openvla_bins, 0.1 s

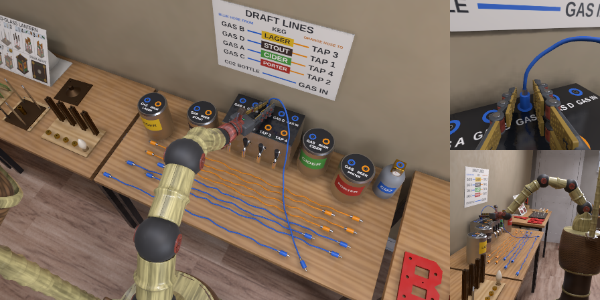R 175 -182 1551, 72 -50 48, 69 58 -43, 29. Base. Camera 2242, -6 -53 -85

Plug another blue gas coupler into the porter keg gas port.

124 131 124 127 127 128 55 128 128 128
